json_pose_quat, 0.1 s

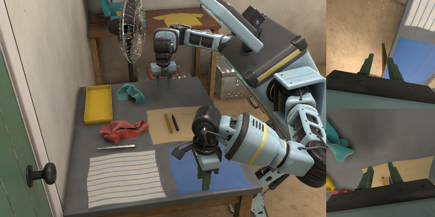R 482 -173 858, -1 0 -100, -100 0 1, 40. L 475 471 883, 0 0 -100, 0 -100 0, 38. Base. Camera 692 1115 1554, -13 -84 -53, -99 17 -2
{"right": {"position": [0.482, -0.173, 0.858], "rotation": [0.005, 0.708, -0.707, -0.003], "gripper": 0.040}, "left": {"position": [0.475, 0.471, 0.883], "rotation": [0.002, -1.000, -0.002, 0.002], "gripper": 0.038}, "base": [0.000, 0.000, 0.000]}

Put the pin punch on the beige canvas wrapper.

{"left": {"position": [0.476, 0.470, 0.883]}}
